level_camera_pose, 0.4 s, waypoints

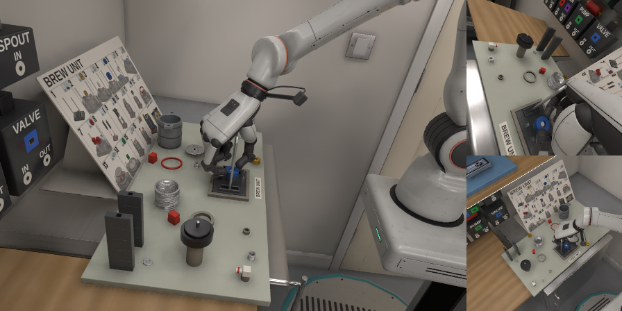R 47 441 668, 14 99 8, -84 16 -52, 15, tips 23 39 155, 25 88 157, 9 64 99, -14 59 88, -31 58 79. Base. Camera 1342, 6 51 86, 99 -12 0
R512610417514599508416516448015t500500500i500500500m500500500r500500500l500500500 B500500500

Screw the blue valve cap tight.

R512610417513599508416516448019t490499500i511502500l500500499
